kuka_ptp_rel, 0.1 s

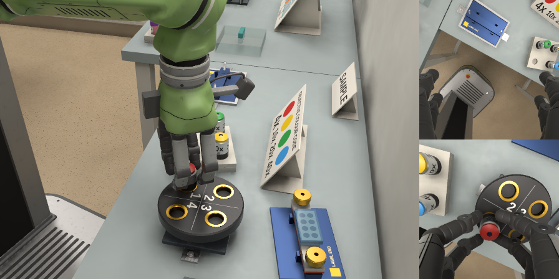R joints -15 14 43 36 142 114 -162, 573 -70 77, 0 0 -100, 75 -66 0, 15, tips 18 -15 146, 18 16 146, -18 15 146, -18 -16 146. L joints 0 -57 65 117 120 148 -105, 326 199 222, 22 0 -98, 69 -71 15, 126, tips 18 74 147, 18 -74 147, -18 -74 147, -18 74 147. Torso joints 789. Camera 827 -467 481, -39 70 -60, 87 49 2

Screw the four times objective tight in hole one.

R: PTP_REL {A1 0.10, A2 0.24, A3 -0.13, A4 -0.21, A5 0.04, A6 0.03, A7 -0.53}
R: GRIP(15.5)
